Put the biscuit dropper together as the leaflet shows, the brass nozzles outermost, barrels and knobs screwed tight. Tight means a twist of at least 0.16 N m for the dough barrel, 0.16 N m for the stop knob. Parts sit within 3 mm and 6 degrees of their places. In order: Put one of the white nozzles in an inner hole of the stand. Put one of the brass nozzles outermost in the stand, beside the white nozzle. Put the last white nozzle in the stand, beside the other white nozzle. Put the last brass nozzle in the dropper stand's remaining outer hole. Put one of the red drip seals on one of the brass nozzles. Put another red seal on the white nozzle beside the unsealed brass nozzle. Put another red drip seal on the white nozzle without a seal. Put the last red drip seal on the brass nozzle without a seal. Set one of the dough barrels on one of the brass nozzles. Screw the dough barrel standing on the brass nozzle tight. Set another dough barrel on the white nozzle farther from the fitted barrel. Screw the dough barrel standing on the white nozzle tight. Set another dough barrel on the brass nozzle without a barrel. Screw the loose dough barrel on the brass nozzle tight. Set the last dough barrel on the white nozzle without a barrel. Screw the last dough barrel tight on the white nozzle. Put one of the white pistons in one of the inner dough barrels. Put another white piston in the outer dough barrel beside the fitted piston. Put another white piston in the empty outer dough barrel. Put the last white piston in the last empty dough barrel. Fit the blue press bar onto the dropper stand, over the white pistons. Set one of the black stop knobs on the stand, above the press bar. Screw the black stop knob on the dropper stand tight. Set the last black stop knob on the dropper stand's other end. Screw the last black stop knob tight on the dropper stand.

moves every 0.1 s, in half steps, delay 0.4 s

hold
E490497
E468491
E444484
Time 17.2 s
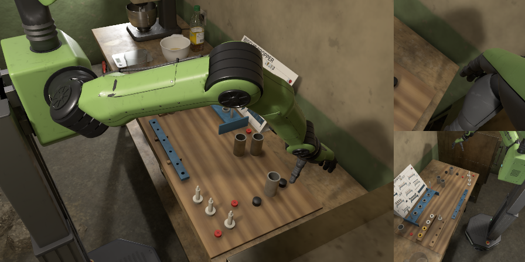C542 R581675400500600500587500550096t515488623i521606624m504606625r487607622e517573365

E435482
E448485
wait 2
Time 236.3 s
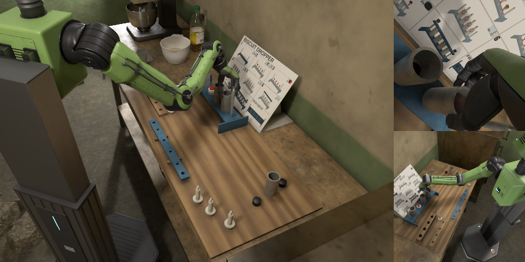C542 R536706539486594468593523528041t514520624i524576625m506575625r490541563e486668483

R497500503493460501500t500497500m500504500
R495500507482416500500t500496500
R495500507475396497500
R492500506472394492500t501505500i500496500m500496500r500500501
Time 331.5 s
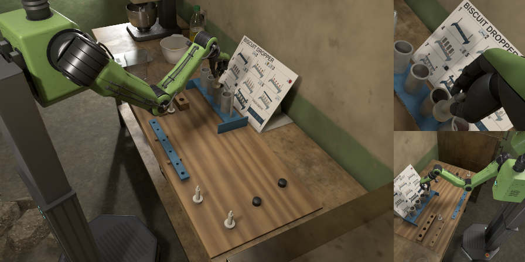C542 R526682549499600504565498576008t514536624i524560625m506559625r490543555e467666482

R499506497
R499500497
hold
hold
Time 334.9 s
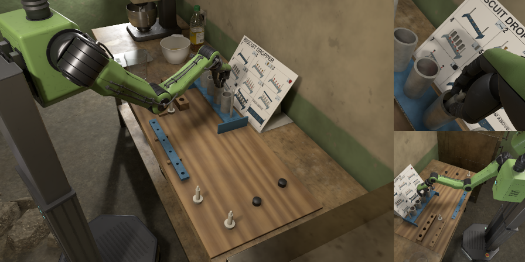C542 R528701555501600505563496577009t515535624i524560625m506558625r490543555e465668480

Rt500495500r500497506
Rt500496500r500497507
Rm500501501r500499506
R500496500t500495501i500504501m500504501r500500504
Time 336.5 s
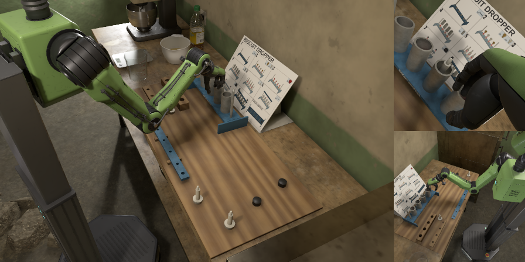C542 R518695527501600504572496569033t515523625i524571625m506571626r490540566e455683463

R466534406497518501500
R468532415497516501500
R474528428497514501500
R479524441497512501500
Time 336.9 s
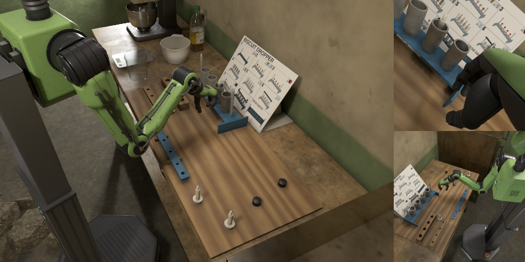C542 R510702507500600502580499560033t515523625i524571625m506571626r490540566e448689447

R488514467
R496504490
R500500500
hold
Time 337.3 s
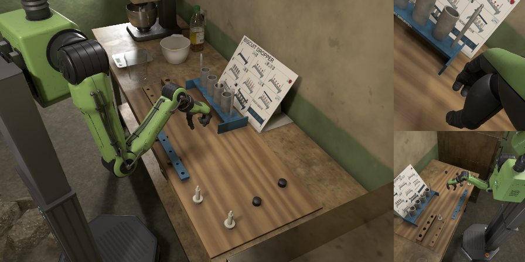C542 R503708489500600501587499550033t515523625i524571625m506571626r490540566e440691427

hold
B500500493
B500500480
B500500464
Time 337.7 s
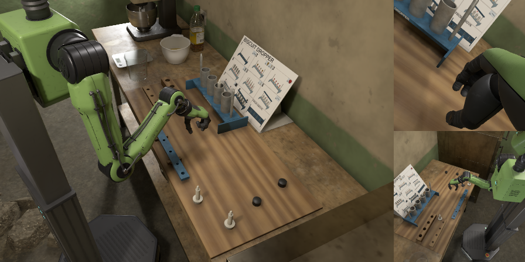C542 R502709486500600500587500549033t515523625i524571625m506571626r490540566e438690421

B500500451
R499500497 B500500441
B500500433
B500500428
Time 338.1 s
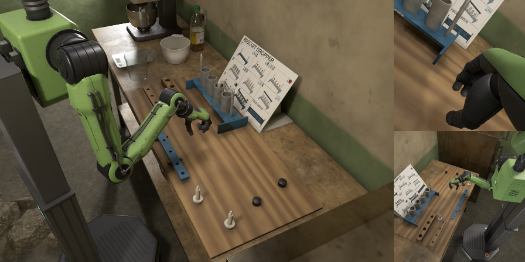C542 R504709480500600500590500544033t515523625i524571625m506571626r490540566e437690419

B500500427
R500500498 B500500428
B500500432
R500500500 B500500439
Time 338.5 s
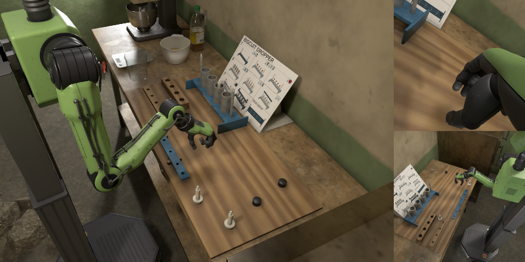C542 R506709457500600500597500526033t515523625i524571625m506571626r490540566e429690410

B500500450
B500500462
B500500476
R502500502 B500500490
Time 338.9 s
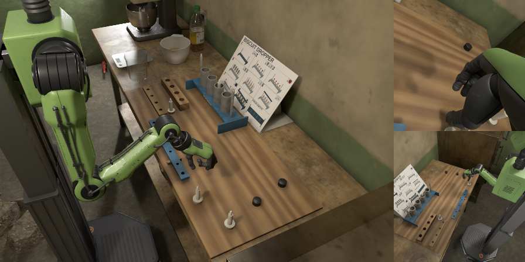C542 R504709432500600500600500505033t515523625i524571625m506571626r490540566e419690402

hold
hold
R500498502
hold
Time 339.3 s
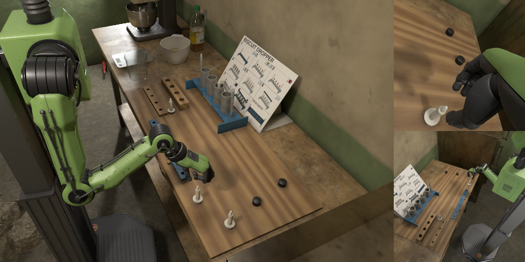C542 R502709423500600500600500497033t515523625i524571625m506571626r490540566e415690400

hold
hold
R500520500
R502542500500498500500
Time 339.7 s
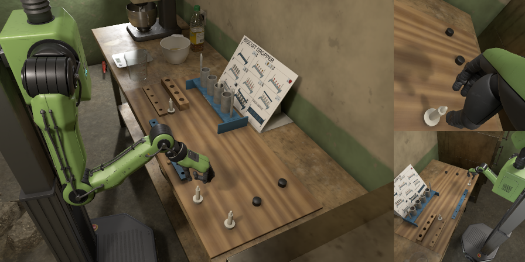C542 R503709424500600500600500498033t515523625i524571625m506571626r490540566e415690400

R500552500500496500500
R500552500500496500500
R500546500
R500538500500498500500
R500522500
